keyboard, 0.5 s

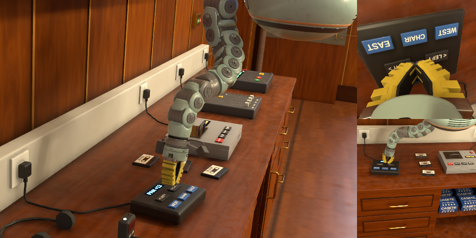R 29 584 1402, -8 98 -19, -39 -21 -90, 0. Camera 659, 2 28 96, 100 -9 0

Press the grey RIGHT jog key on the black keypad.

> d5 f20 w12
